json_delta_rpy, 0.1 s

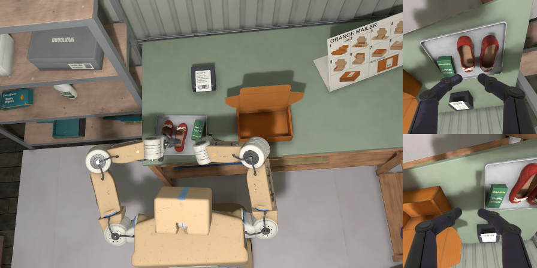R 425 -93 942, 38 -9 -92, 23 97 0, 26, tips 0 -22 146, 0 21 147. L 445 97 940, 38 -10 -92, 24 97 0, 25, tips 0 21 146, 0 -21 147. Base. Camera -109 -174 2620, 32 7 -94, -4 -100 -9

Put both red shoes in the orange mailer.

{"right": {"position": {"x": -0.3, "y": 0.6, "z": 0.2}, "grip": 0.20}, "left": {"position": {"x": -0.3, "y": 0.6, "z": 0.1}}, "base": {"forward": 0.2, "left": 20.2, "turn_left": 0.0}}
